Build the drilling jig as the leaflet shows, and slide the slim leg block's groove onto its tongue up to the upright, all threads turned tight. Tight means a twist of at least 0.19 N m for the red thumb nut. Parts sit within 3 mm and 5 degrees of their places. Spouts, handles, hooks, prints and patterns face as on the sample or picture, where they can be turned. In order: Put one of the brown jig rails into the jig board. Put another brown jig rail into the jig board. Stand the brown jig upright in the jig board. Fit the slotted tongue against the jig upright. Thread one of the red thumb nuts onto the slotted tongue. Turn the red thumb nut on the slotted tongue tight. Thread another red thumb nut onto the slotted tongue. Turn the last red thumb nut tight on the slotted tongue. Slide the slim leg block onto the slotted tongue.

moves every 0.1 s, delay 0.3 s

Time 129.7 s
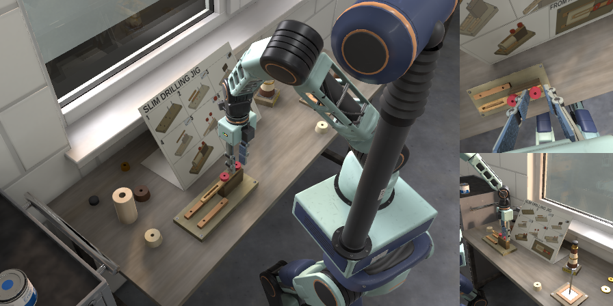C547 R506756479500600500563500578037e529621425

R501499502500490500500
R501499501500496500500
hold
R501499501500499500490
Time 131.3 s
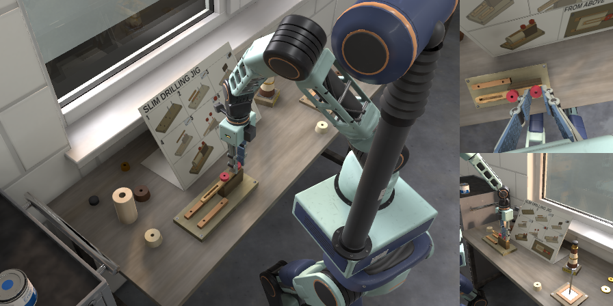C547 R506756478500600499557501582026e531619427

hold
hold
hold
hold
hold
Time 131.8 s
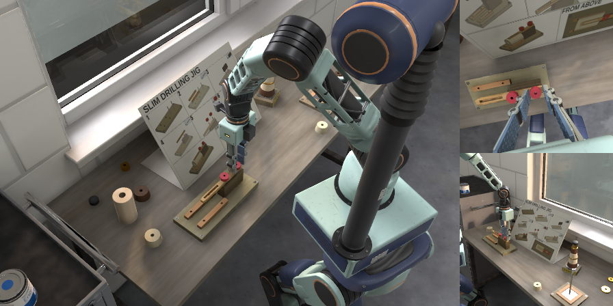C547 R506755479500600500558500581037e531620426

R500500500500489500500
R500500500500476500500
R500500500500466500500
R500500500500460500500
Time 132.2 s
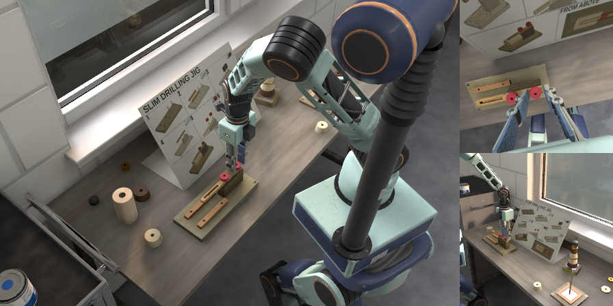C547 R506755479500600500560500580037e531620426

R500500500499458500500
R500500500499461500483
R500500500500471500500
R500500500500483500500
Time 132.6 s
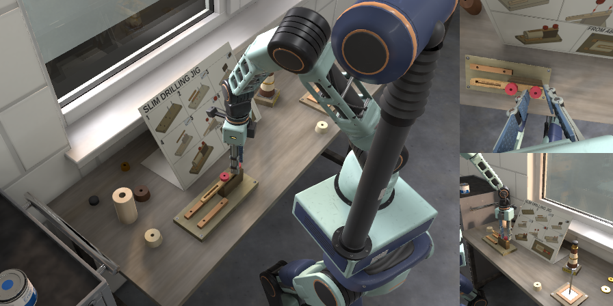C547 R506756478500600500517500599037e533617431

R500500500500492500500
hold
hold
hold
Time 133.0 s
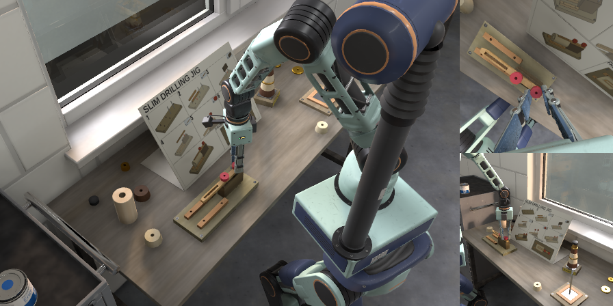C547 R506756478500600500474500596027e536615435

R500500501500499500490
hold
hold
R500500501500514500500
R500500501500529500500
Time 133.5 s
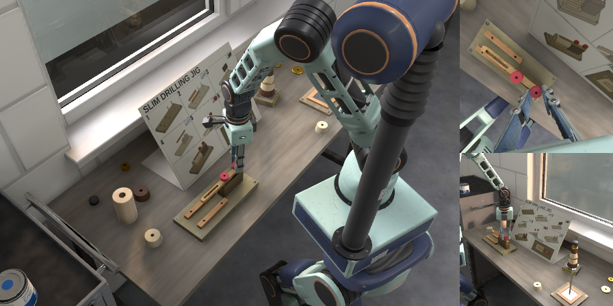C547 R506756478500600500472500596026e536615435

R499500501501542500500e491507483
R499500501501550500500
R498500501501546501500
R499500502501537501500
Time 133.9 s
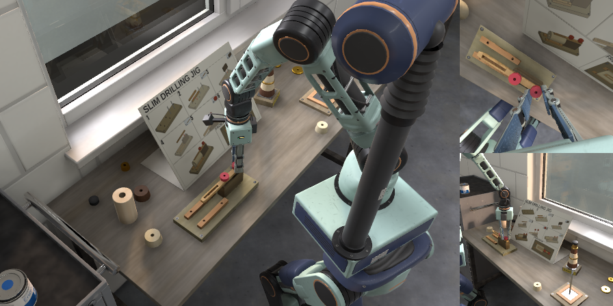C547 R507756478500600499488501599027e535616434

R499500502501527500500
R500500503501520500500
R499500503501513500500
hold
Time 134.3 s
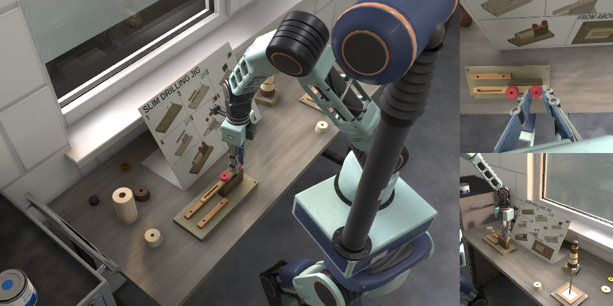C547 R506756478500600499549501587027e531619427

R500500503
hold
R500500503501506500500
R500500503501516500500
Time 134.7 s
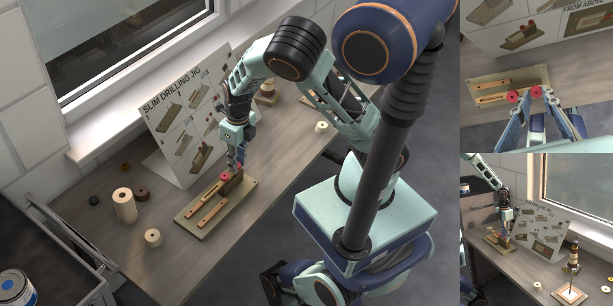C547 R506756478500600499558500582026e531620426

R500500503501527500500
R500500503501526500500
R500500503501520500500
R500500503501512500500
R501500503
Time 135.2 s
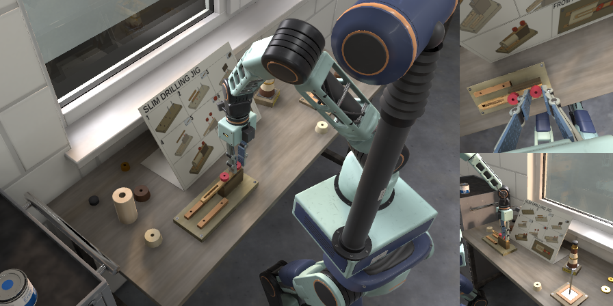C547 R506756478500600499571500571028e530621425

hold
hold
R501500503501503500511
hold
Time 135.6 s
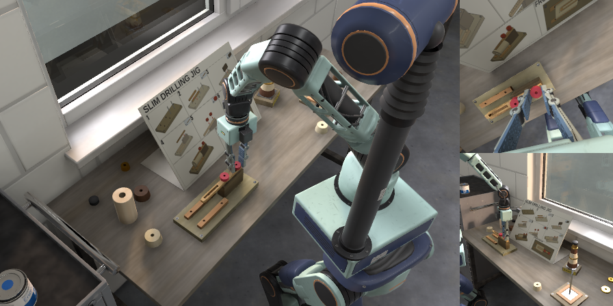C547 R506756478500600499581501559026e529622423

hold
hold
R500495499
R500486500
R496480499500495500540
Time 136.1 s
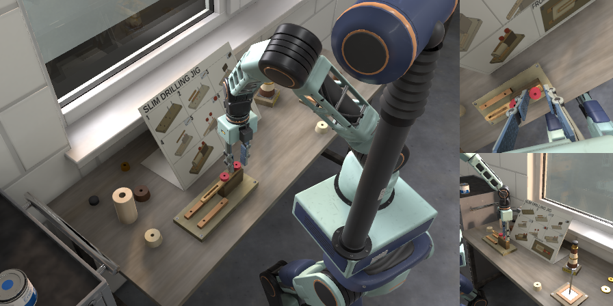C547 R506756479500600499582500557037e529622423

R490478496500484500540
R486483494499473500540
R482490494499463500536
R480496494498457500500
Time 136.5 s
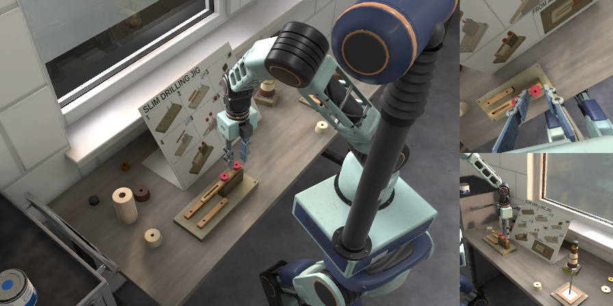C547 R505750478500600500580500559037e532619422

R479498492498455501500
R478499492498455502500e499499509
R478499492498455502500
R478499492499455501500
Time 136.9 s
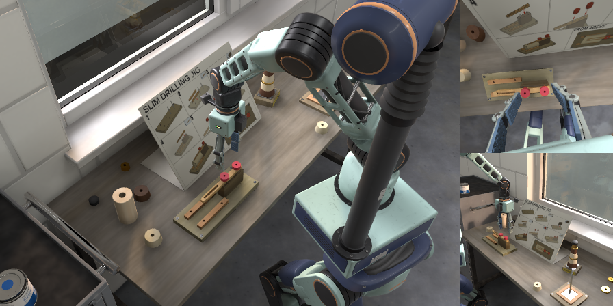C547 R498745476500600498540501591080e536616424

R478499491499455502500
R478499491498456502500
R478499492498456502500
R478499492498456503500
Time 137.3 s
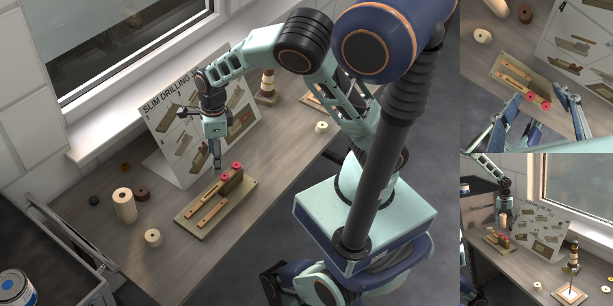C547 R489745472500600496474504596080e535616428

R478499492498455503500
R478499492498456503500
R478499492498456503500
R478498492499455504500
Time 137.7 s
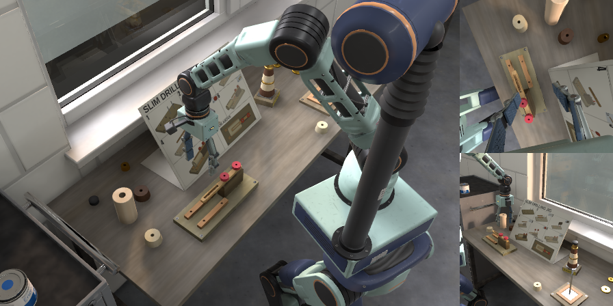C547 R479744468500600494419504559080e533617433

R478499492499455504500e493506508
R478499492498456504500e492507508
R478499492498456504500
R478499492498455505500
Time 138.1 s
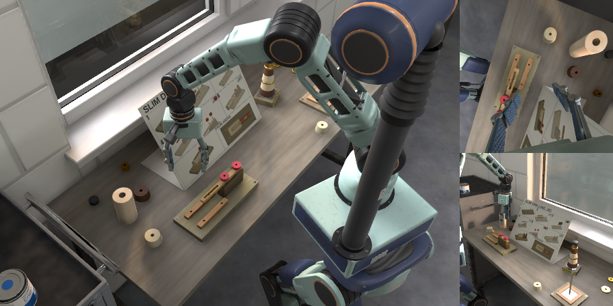C547 R470744465500600492400500496080e531620438

R478499492499456505500
R478499492499456505500
R478499491498455505500
R478499492498456505500
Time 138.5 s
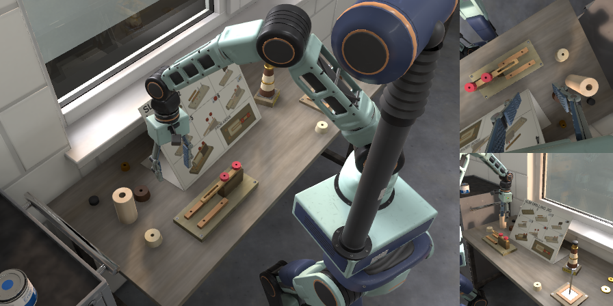C547 R460743461500599490425493435080e527623442

R478499492499455506500
R478499492499456506500
R478499491498455506500
R478499492498456506500
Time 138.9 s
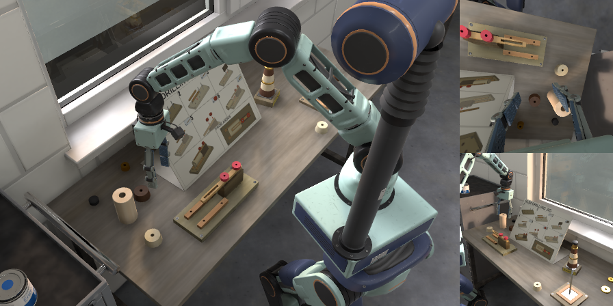C547 R451743458500599488482488402080e523627447

R478499492499456507500e489515507
R478499491499455507500
R477500491499455507500
R478499493499457507500
